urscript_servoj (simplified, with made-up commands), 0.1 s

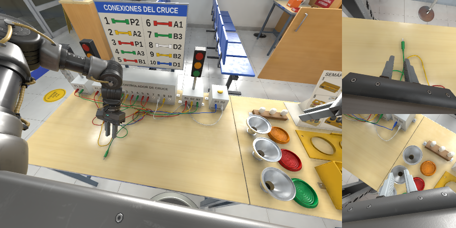R joints 144 71 -124 127 -69 19 -75, 441 -374 297, 30 30 -91, 71 -71 0, 26. L joints 105 34 -133 108 -72 29 144, 374 336 88, -53 10 -84, 18 98 0, 25. Torso joints 723. Base. Camera 125 12 613, 62 10 -78, 16 -99 0
right: servoj([2.5098, 1.2357, -2.1599, 2.2174, -1.2024, 0.3304, -1.3163])
right: rq_move(195)
left: servoj([1.8357, 0.5928, -2.3248, 1.8795, -1.2602, 0.5130, 2.5102])
left: rq_move(198)
set_torso([0.723])
set_base([0.000, 0.000, 0.0000])

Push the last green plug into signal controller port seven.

right: servoj([2.5083, 1.2363, -2.1613, 2.2139, -1.2027, 0.3298, -1.3204])
left: servoj([1.7957, 0.7156, -2.3312, 1.8604, -1.2322, 0.5045, 2.5884])
